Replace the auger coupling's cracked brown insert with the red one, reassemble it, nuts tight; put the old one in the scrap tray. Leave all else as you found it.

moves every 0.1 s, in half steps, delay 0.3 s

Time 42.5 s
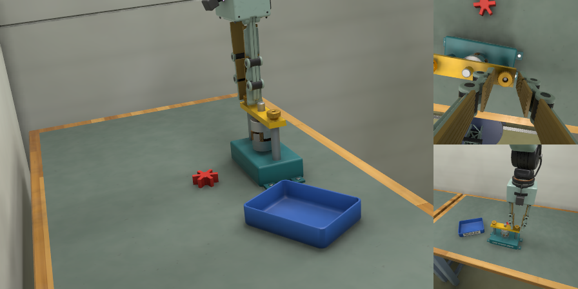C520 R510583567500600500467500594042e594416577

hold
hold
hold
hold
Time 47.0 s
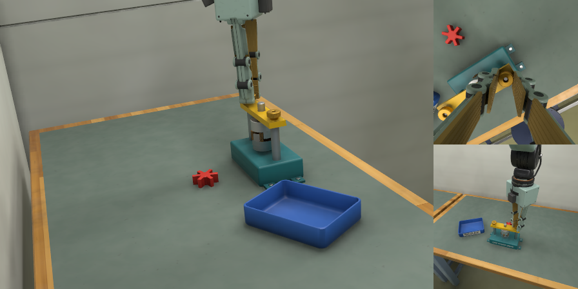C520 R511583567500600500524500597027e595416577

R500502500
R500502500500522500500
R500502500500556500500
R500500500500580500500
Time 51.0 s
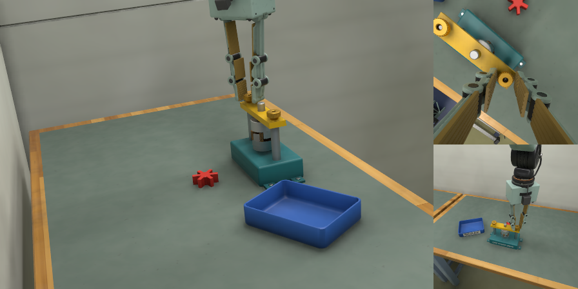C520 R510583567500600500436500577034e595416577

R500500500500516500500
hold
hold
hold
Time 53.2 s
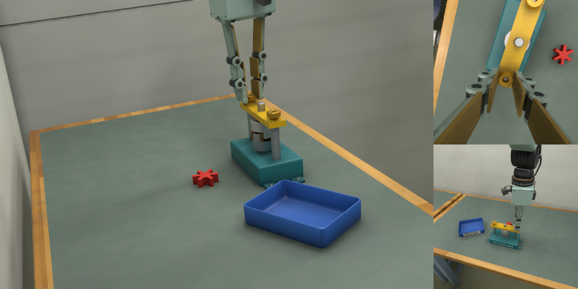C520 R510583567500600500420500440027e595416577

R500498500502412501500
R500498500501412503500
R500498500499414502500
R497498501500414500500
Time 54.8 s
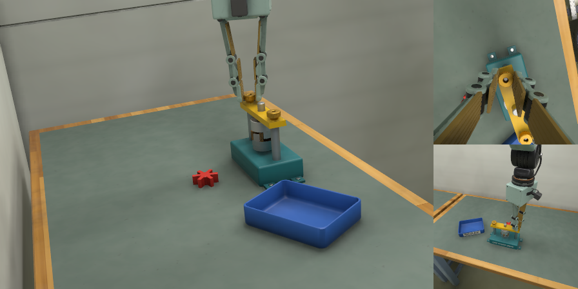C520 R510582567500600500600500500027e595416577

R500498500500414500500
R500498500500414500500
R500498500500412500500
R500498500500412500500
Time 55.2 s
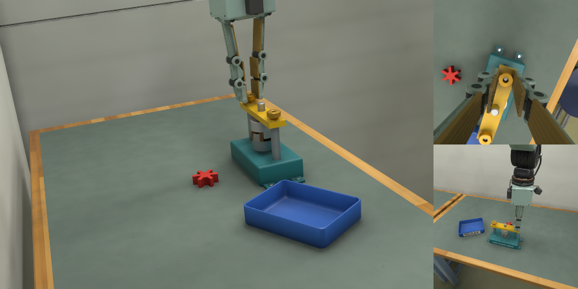C520 R510582567500600500581500559027e595416577

R500498500500414500510
R500498500500436500507
R500498500500468500500
hold
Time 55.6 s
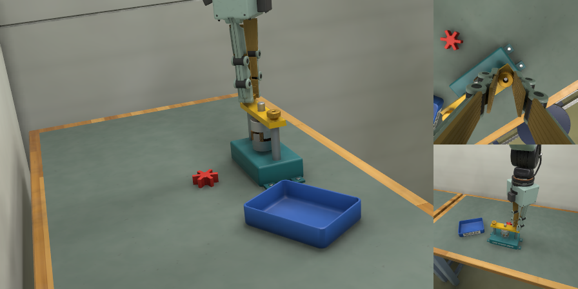C520 R510582567500600500531500595027e595416577

hold
R500502500500524500500
R500502500500556500500
R500502500500580500500
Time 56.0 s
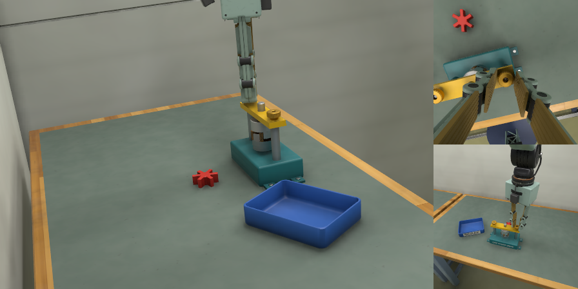C520 R510582567500600500510500600034e595416577

R502500501500586500500
R500500500500588500500
R500500500500588500500
R500500500500586500500
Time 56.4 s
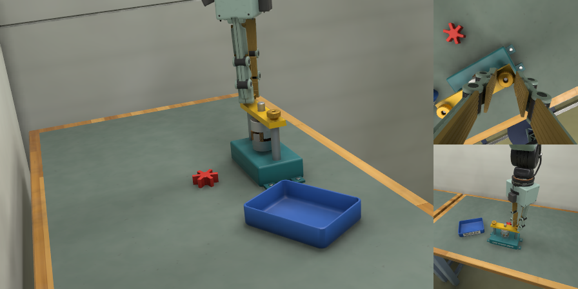C520 R510582567500600500549500587034e595416577

R500500500500586500500
R500500500500586500500
R500500500500588500500
R500500500500586500500
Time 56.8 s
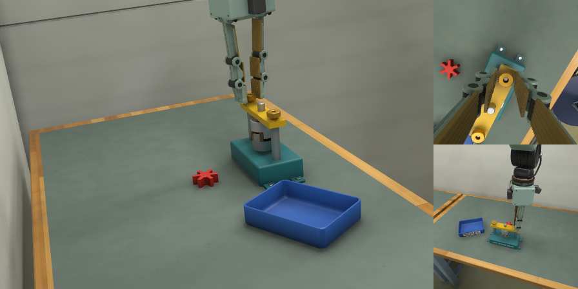C520 R510582567500600500590500543034e595416577

R500500500500586500500
R500500500500586500500
R500500500500588500500
R500500500500588500500
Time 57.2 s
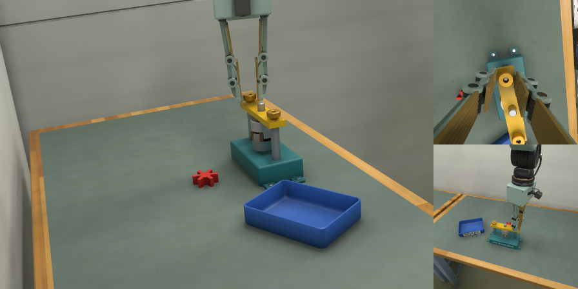C520 R510582567500600500598500482034e595416577

R500500500500586500500
R500500500500586500500
R500500500500586500500
R500500500500588500500
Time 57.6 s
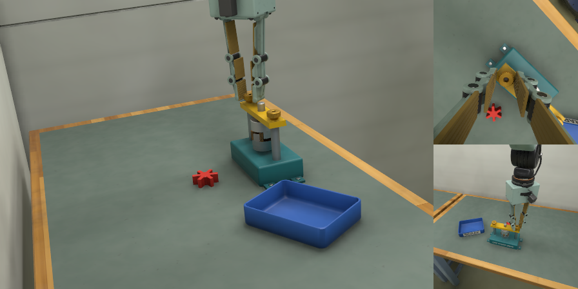C520 R510582567500600500569500427034e595416577

R500500500500586500500
R500500500500586500500
R500500500500586500500
R500500500500586500500
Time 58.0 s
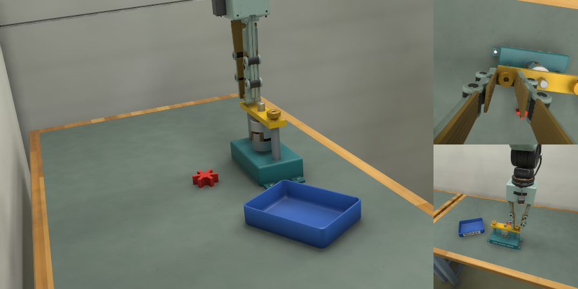C520 R510582567500600500513500401034e595416577

R500500500500586500500
R500500500500588500500
R500500500500588500500
R500500500500588500500
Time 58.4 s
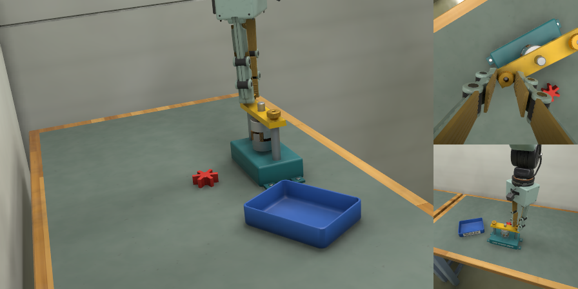C520 R510582567500600500453500412034e595416577

R500500500500586500500
R500500500500586500500
R500500500500586500500
R500500500500586500500
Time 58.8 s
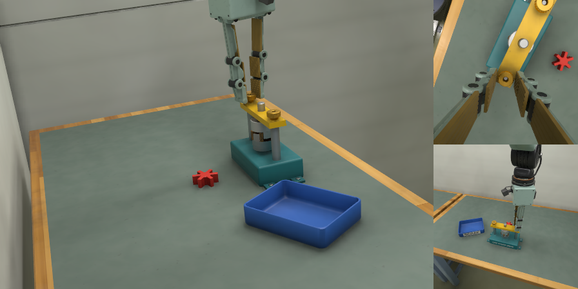C520 R510582567500600500410500456034e595416577

R500500500500586500500
R501500498500588500500
R500500500500588500500
R500500500500586500500
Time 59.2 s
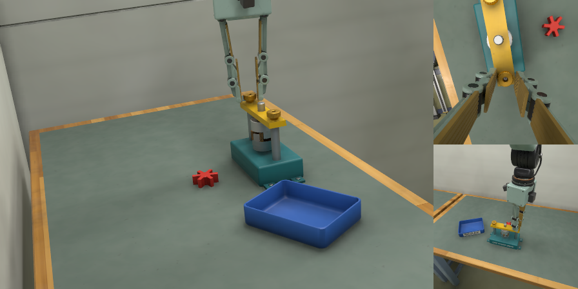C520 R510582567500600500401500517034e595416577

R500500500500586500500
R500500500500586500500
R500500500500576500484
R500500500500546500500
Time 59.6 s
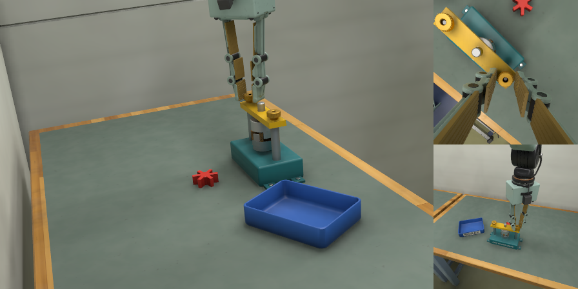C520 R510582567500600500430500571034e595416577

hold
hold
hold
hold
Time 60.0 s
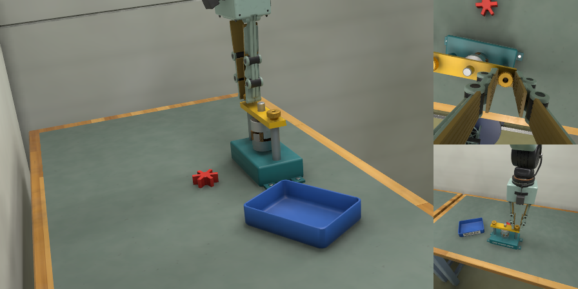C520 R510582567500600500467500594027e595416577

hold
hold
R500498500500466500500
R500498500500430500500
R500498500500414500500
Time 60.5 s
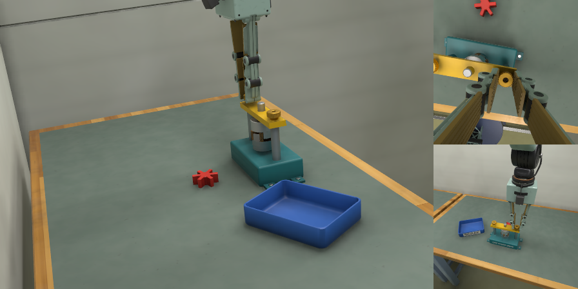C520 R510582567500600500466500594027e595416577

R500498500500414500500
R500498500500412500500
R500498500499412502500
R500498500500414500500
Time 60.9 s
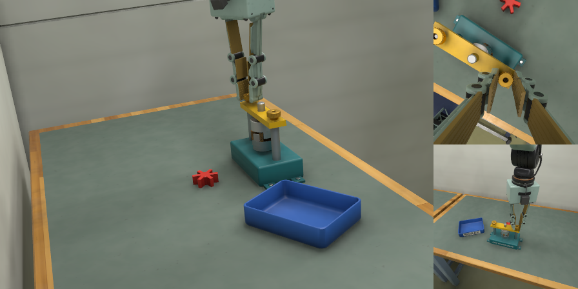C520 R510582567500600500423500563027e595416577

R500498500500414500500
R500498500500414500500
R499498502500412500500
R499498502500412500500
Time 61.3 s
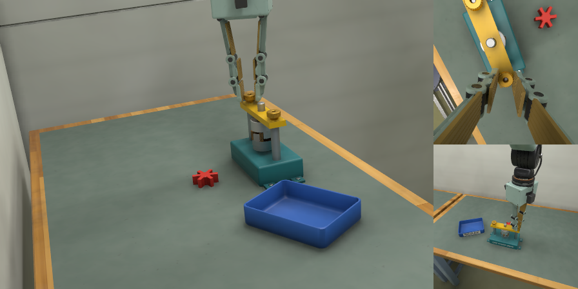C520 R510582567500600500400500506027e595416577

R500498500502412501500
R500498500502414501500
R500498500500414500500
R499498502500412500500
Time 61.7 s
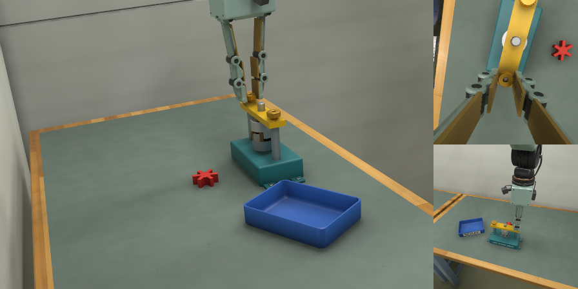C520 R510582567500600500416500446027e595416577

R499498502500412500500
R500498500501414503500
R500498500500414500500
R500498500500412500500
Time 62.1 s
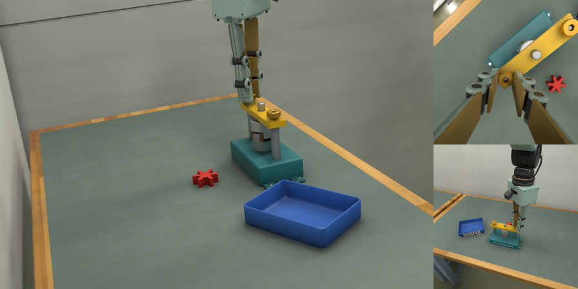C520 R510582567501600500463500407027e595416577

R498498499500412500500
R500498500499414502500
R500498500500414500500
R500498500500414500500
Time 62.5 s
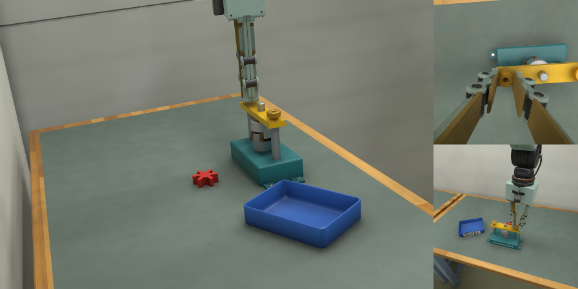C520 R511582567500600500525500403027e595416577

R498498499500414500500
R500498500500412500500
R500498500500412500500
R500498500499412502500
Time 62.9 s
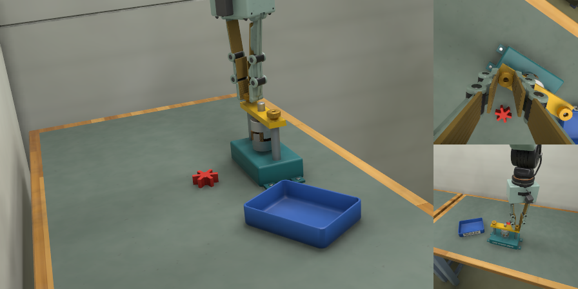C520 R510582567500600500576500435026e595416577

R500498500500414500500
R500498500500414500500
R500498500502414501500
R500498500499414502500
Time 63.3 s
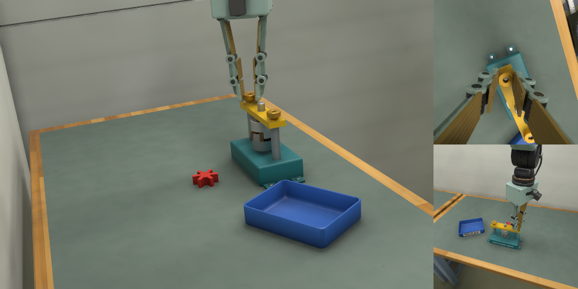C520 R510582567500600500600500492026e595416577

R500498500500412500500
R500498500500412500500
R500498500500414500500
R500498500500414500500
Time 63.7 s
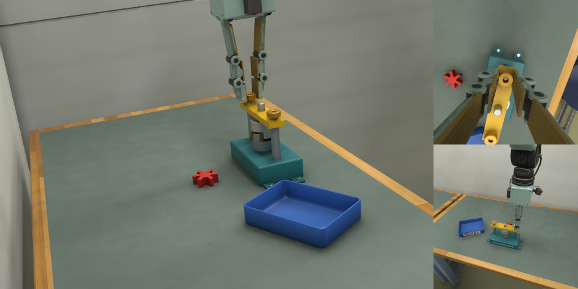C520 R510582567500600500585500552026e595416577

R500498500500414500500
R500498500500412500510
R500498500500434500507
R500498500500468500500
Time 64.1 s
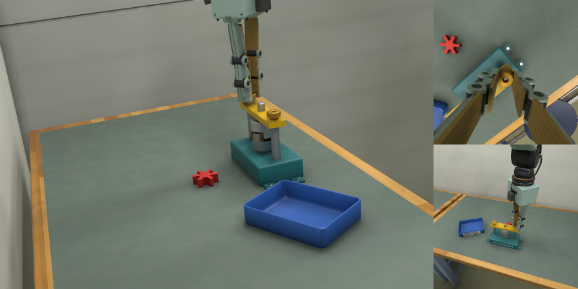C520 R510582567500600500539500592026e595416577

hold
hold
R500502500500522500500
R500502500500556500500
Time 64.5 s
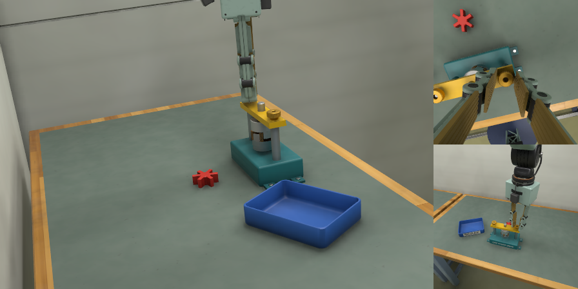C520 R510582567500600500510500600034e595416577

R500502500500580500500
R500500500500588500500
R500500500500588500500
R500500500500588500500
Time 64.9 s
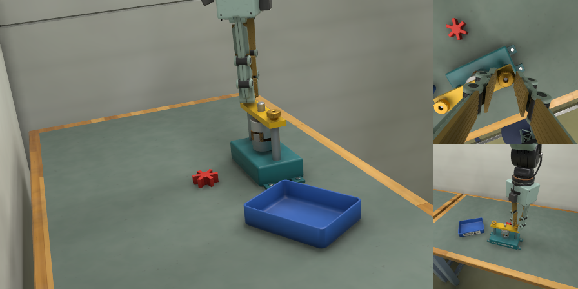C520 R510582567500600500542500591034e595416577

R500500500500586500500
R500500500500586500500
R500500500500586500500
R500500500500586500500
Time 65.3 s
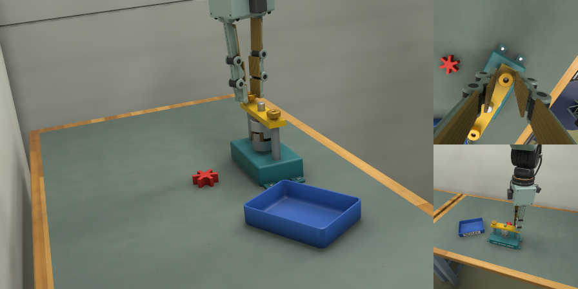C520 R510582567500600500587500549034e595416577

R500500500500588500500
R500500500500588500500
R500500500500586500500
R500500500500586500500
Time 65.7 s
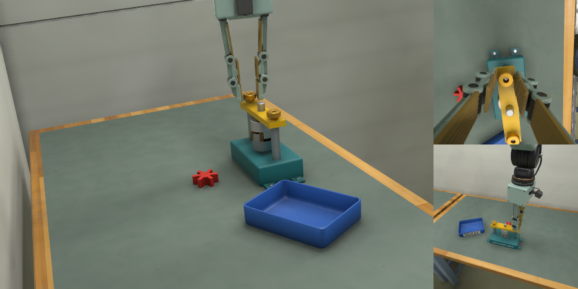C520 R510582567500600500599500489034e595416577

R500500500500586500500
R500500500500586500500
R500500500500586500500
R500500500500588500500
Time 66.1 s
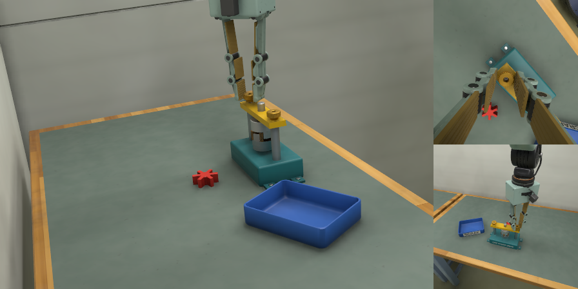C520 R510582567500600500574500433034e595416577

R500500500500588500500
R500500500500586500500
R500500500500586500500
R500500500500586500500
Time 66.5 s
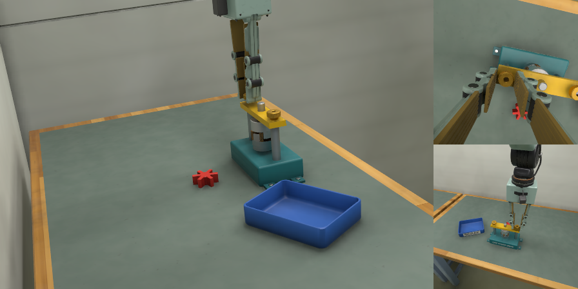C520 R510582567500600500521500402034e595416577

R500500500498588499500
R500500500498588499500
R500500500500586500500
R500500500500586500500
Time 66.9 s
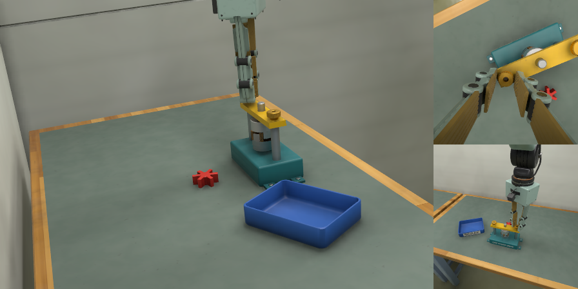C520 R510582567500600500460500408034e595416577

R500500500500586500500
R500500500500586500500
R501500498500588500500
R500500500500588500500
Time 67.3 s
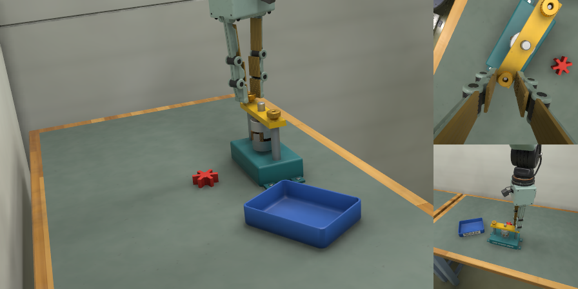C520 R510582567500600500414500449034e595416577

R500500500500586500500
R500500500500586500500
R500500500500586500500
R500500500500588500500
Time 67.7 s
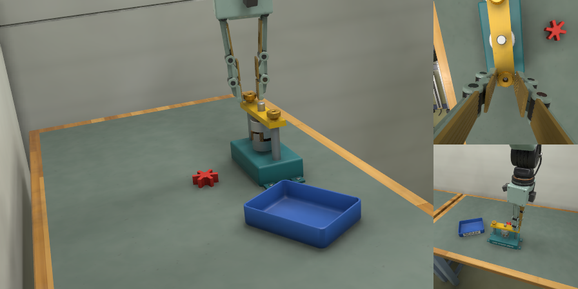C520 R510582567500600500400500509034e595416577

R500500500500586500500
R500500500500586500500
R500500500500586500500
R500500500500578500484
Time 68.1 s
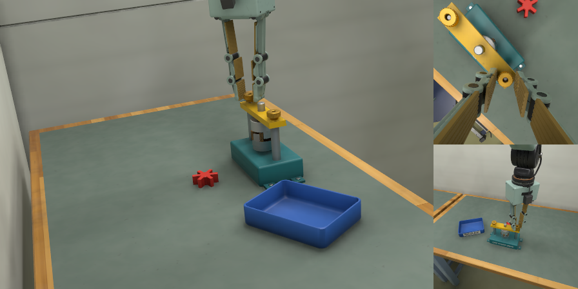C520 R510582567500600500425500566034e595416577

R500500500500546500500
hold
hold
hold
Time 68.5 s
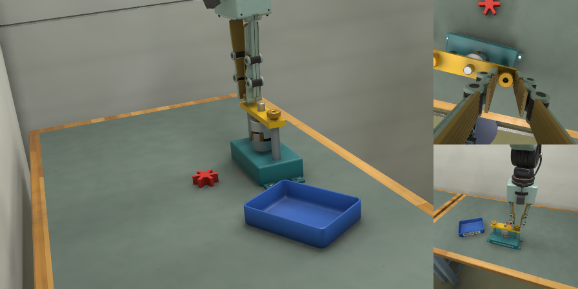C520 R510582567500600500466500594027e595416577

hold
R500498500500466500500
R500498500500432500500
R500498500500414500500
R500498500500412500500
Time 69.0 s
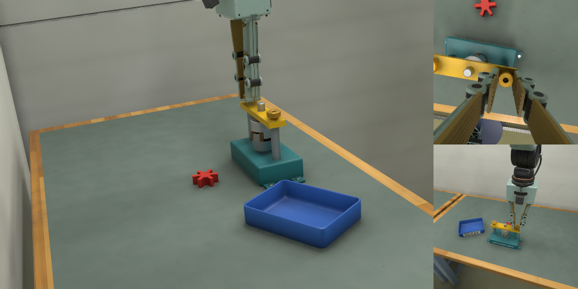C520 R510582567500600500465500594026e595416577

R500498500500412500500
R500498500500412500500
R500498500500414500500
R499498502500414500500
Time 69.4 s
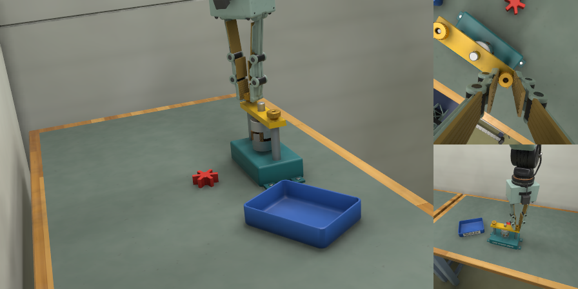C520 R510582567500600500418500557026e595416577

R499498502500414500500
R499498502500412500500
R500498500500412500500
R500498500500414500500
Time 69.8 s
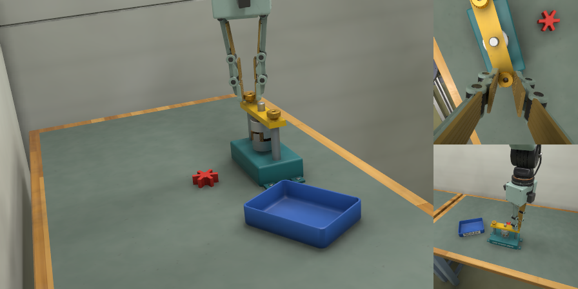C520 R510582567500600500400500498026e595416577

R500498500500414500500
R499498502500412500500
R499498502500412500500
R499498502500414500500
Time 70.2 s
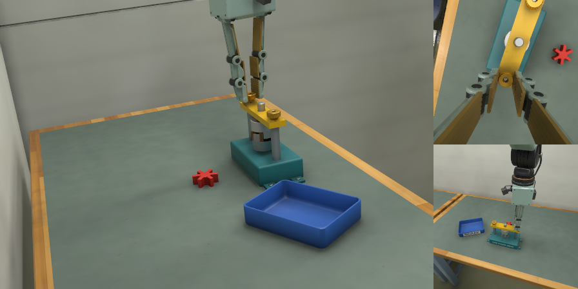C520 R510582567500600500420500440026e595416577

R500498500502414501500
R500498500502412501500
R500498500500412500500
R499498502500414500500
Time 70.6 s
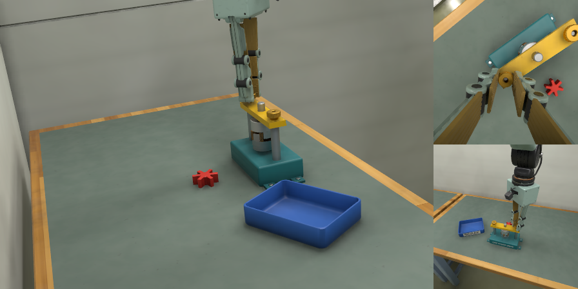C520 R511582567501600500470500405026e595416577

R498498499500414500500
R500498500500412500500
R498498499500412500500
R500498500499414502500
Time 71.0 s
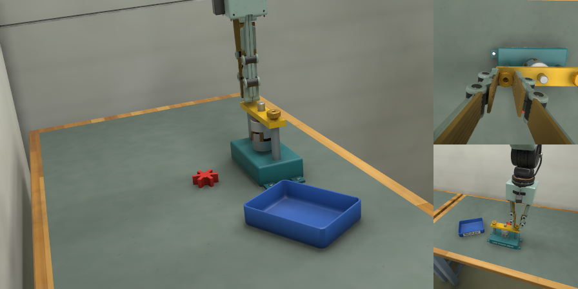C520 R511582567500600500532500405026e595416577

R500498500499414502500
R500498500500412500500
R498498499500412500500
R500498500500414500500
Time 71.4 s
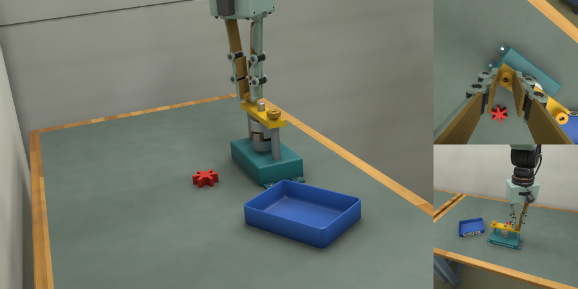C520 R510582567500600500581500441026e595416577

R500498500500414500500
R500498500500414500500
R500498500500412500500
R500498500500412500500
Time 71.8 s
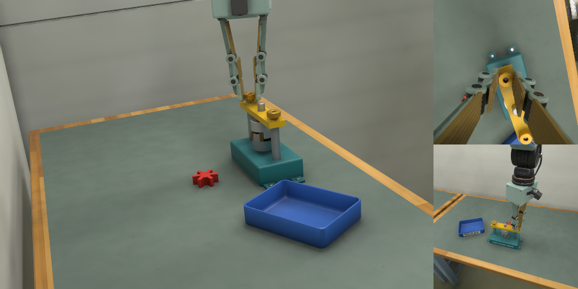C520 R510582567500600500600500500026e595416577

R500498500500412500500
R500498500500414500500
R500498500500414500500
R500498500500414500500
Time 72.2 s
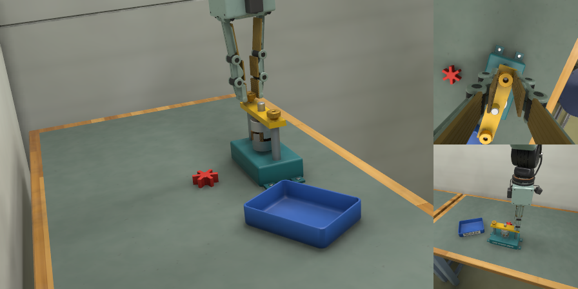C520 R510582567500600500581500559026e595416577

R500498500500414500510
R500498500500434500508
R500498500499468502500
R500500500500492500500
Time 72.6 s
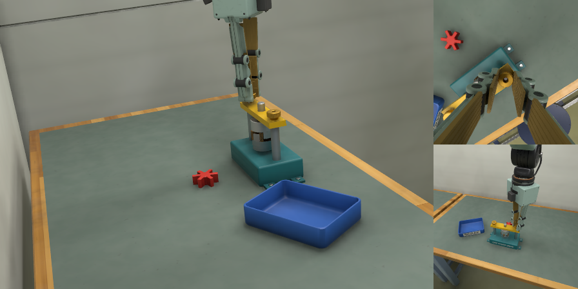C520 R510582567500600500532500595026e595416577

hold
R500500500500522500500
R502500501500554500500
R500500500500578500500
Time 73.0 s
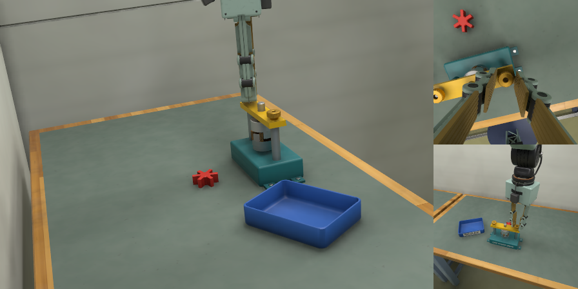C520 R510581567500600500510500600035e595416577

R500502500500586500500
R500500500500586500500
R500500500500584500500
R500500500500584500500
